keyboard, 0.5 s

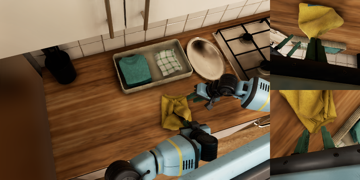R 283 937 390, -44 89 8, -87 -45 19, 30. L 231 897 255, -10 77 63, -99 0 -16, 2. Base. Camera 1944, 0 91 42, 100 -1 0

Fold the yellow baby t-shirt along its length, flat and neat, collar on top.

R> a55 f8 w5 k3 e6 l12 z10 L> x2
